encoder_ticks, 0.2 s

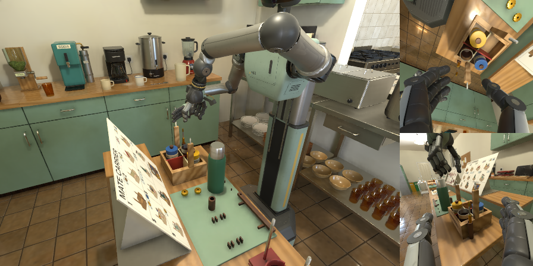R joints -21 36 13 111 -53 28 115, 449 -198 188, 50 87 -3, 87 -50 -1, 126, tips 0 -75 145, 23 74 147, 0 74 147, -23 74 147. L joints 115 21 -108 110 -59 11 29, 499 -15 280, 12 -25 -96, 89 46 0, 60, tips 0 39 145, 23 -39 146, 0 -38 147, -23 -39 146. Torso joints 773. Base. Camera 851 810 682, -38 -79 -48, -90 43 0
1813,2453,2195,3313,1444,2362,3357,126,0,-75,145,23,74,147,0,74,147,-23,74,147,3355,2283,821,3298,1377,2178,2381,60,0,39,145,23,-39,146,0,-38,147,-23,-39,146,773,0,0,2048

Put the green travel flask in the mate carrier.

1812,2453,2197,3316,1443,2362,3359,126,0,-75,145,23,74,147,0,74,147,-23,74,147,3410,2301,765,3304,1348,2254,2200,74,0,47,145,23,-45,146,0,-45,147,-23,-45,146,772,0,0,2048
